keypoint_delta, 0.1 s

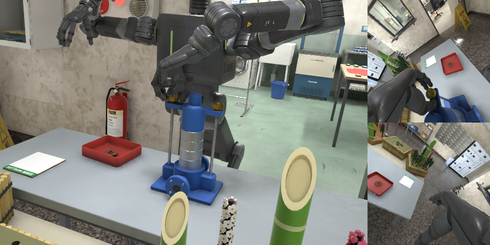R -377 132 1249, 0 100 0, -50 0 -87, 96, tips 15 -12 123, 21 106 124, 4 106 125, -13 107 122, -28 104 102. L -11 204 828, 0 100 0, 98 0 -17, 33, tips 15 -23 125, 24 -71 126, 6 -71 125, -10 -40 66, -22 -39 59. Base. Camera 455, 2 31 95, 100 -7 0

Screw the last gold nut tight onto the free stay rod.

R500500500500500500500500500t500500500 L500500500487500503513500498t500494500i500507499m500510500r500500500l501499500 B500500500
